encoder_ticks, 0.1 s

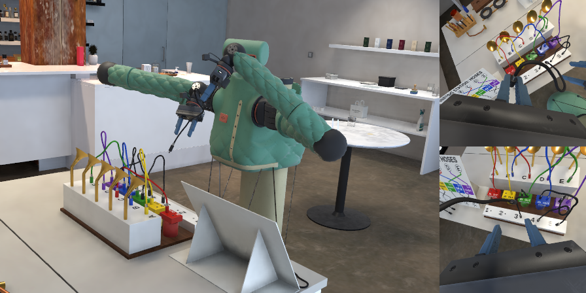R joints 104 23 -88 137 -116 86 -89, 529 111 335, 58 27 -77, 43 -90 0, 50. L joints 84 63 -41 134 -93 103 -163, 579 288 509, 58 -12 -80, -63 -69 -35, 12. Torso joints 612. Base. Camera 1754 1642 780, -66 -71 -25, -74 67 6
3230,2310,1049,3609,726,3027,1040,50,3005,2761,1580,3577,987,3222,198,12,612,0,0,2048

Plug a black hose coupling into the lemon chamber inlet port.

3231,2308,1043,3609,712,3030,1040,50,3005,2762,1580,3577,988,3221,198,0,612,0,0,2048
